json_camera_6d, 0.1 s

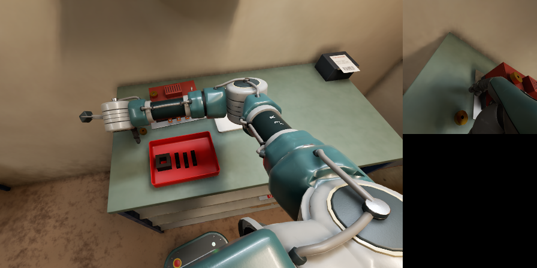R -223 -26 688, 0 54 84, 1 -84 54, 96, tips 15 -11 123, 23 103 125, 6 104 126, -10 41 66, -22 39 60. Base. Head -24 57. Camera 606, 0 -54 -84
{"arm": {"position": [-0.223, -0.026, 0.688], "rotation": [-1.000, -0.008, 0.004, 0.009, -0.841, 0.541], "gripper": 0.096, "thumb": [0.015, -0.011, 0.123], "index": [0.023, 0.103, 0.125], "middle": [0.006, 0.104, 0.126], "ring": [-0.010, 0.041, 0.066], "little": [-0.022, 0.039, 0.060]}, "base": [0.000, 0.000, 0.000], "head": [-0.422, 1.001]}

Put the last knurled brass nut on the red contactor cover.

{"arm": {"position": [-0.221, -0.025, 0.688], "rotation": [-1.000, -0.001, 0.000, 0.001, -0.845, 0.536], "gripper": 0.078, "thumb": [0.015, 0.001, 0.125], "index": [0.023, 0.089, 0.126], "middle": [0.006, 0.092, 0.126], "ring": [-0.010, 0.041, 0.066], "little": [-0.021, 0.039, 0.060]}, "base": [0.000, 0.000, 0.000], "head": [-0.421, 1.000]}
